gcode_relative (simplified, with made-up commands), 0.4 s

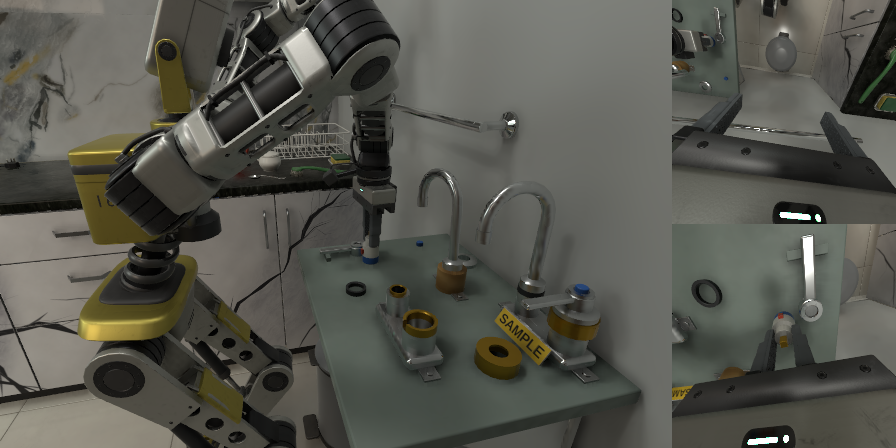R 383 -26 55, 0 0 -100, -15 99 0, 22. L 406 268 387, 0 0 -100, 0 100 0, 110. Base. Camera 212 -699 379, 13 91 -39, 99 -15 -1

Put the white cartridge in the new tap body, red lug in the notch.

T1 G91 G1 X-0.3 Y-0.3 Z8.1 A0.0 B0.0 C0.0 S0.0
